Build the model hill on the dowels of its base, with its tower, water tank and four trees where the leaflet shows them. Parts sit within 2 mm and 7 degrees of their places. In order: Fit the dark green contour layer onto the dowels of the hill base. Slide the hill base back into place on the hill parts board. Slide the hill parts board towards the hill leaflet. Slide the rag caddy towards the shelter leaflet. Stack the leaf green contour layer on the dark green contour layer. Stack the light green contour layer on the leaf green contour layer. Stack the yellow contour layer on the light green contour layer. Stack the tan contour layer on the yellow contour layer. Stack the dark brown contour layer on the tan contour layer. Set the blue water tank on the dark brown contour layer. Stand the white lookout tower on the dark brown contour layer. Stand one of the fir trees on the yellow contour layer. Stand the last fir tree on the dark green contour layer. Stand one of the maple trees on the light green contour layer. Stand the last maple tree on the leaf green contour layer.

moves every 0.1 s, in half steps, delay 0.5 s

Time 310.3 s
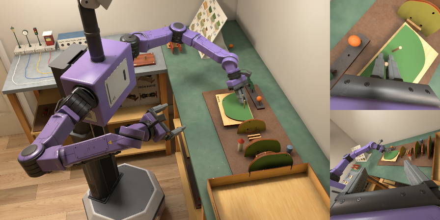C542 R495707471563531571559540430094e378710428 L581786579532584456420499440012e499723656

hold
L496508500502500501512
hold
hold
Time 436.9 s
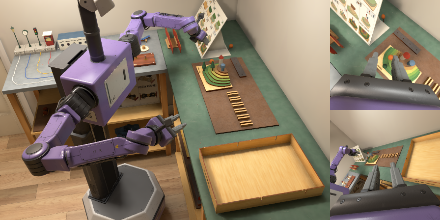C542 R500710468563531571559540430030e383707428 L539745663542576550570508429036e450718685

hold
hold
hold
B502500499
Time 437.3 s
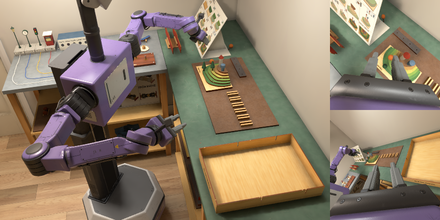C542 R500710468563531571559540430030e383707428 L539745663542576550570508429036e450718685

B512500492
B528500481
B543499471
L514504491 B549498466
B545499469
B533499478
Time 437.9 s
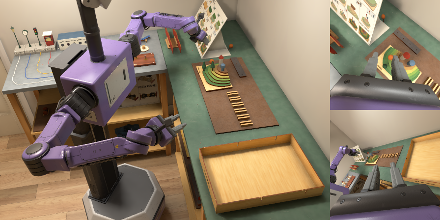C542 R500710468563530571559540430030e383707427 L539745663542576550570508429036e452718685

L488496507 B516500491
hold
hold
hold
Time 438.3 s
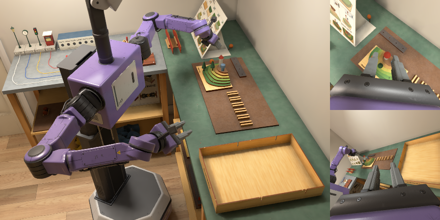C542 R508710453569531566553540425030e388707422 L563745644545576546564508424036e479718672

hold
hold
hold
L496498502
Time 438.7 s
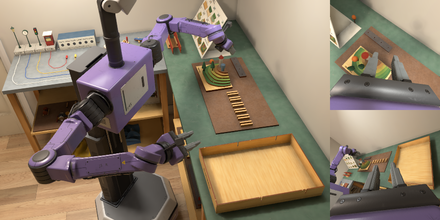C542 R511710447570531564551540424030e389707421 L571745637546576546562508422036e485718669

hold
hold
hold
L517502518501492498500
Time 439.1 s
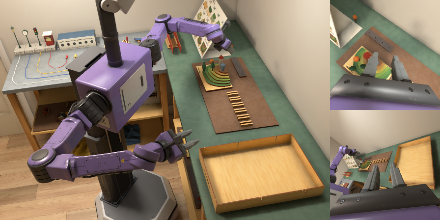C542 R511710447570531564551540424030e389707421 L570745638547576545562508422036e484718670

L534504540504484498500
L558508569505474496500
L576510590508468495500
L589512603508462495500
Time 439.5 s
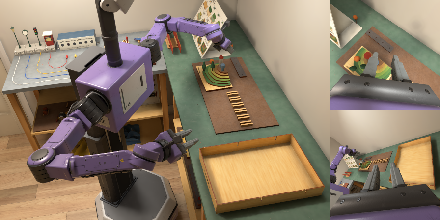C542 R510710448570531564552540424030e389707421 L570745638547576545562508422036e484718670

L593512608509460494500
L593512612509460494500
L589510614510460492500
L581512616510460492500
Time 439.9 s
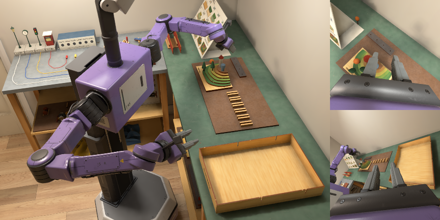C542 R510710448570530564552540424030e389707421 L575745644544575550569508428036e488718669

L570514619510462492500
L555516624509464494500
L542516625507466493500
L527516627506470494500
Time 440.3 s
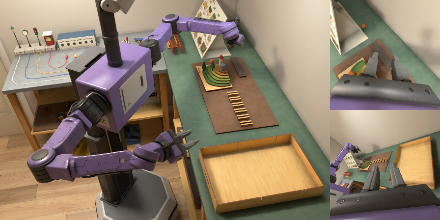C542 R510710448570531564551540424030e389707421 L589747660534572561582509443036e497717665

L513518626506472494500
L500520625506476494500
L491520624506478494500
L484520620505480496500
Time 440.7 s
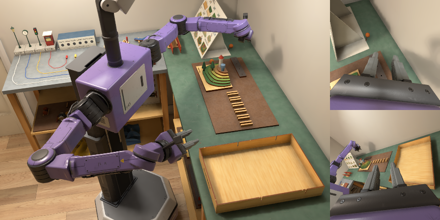C542 R511710448570531564551540424030e389707421 L599750678523568570592509461036e506716660

L481520613505480496500
L483518595504484498500
L487514574504488498500
L492508547
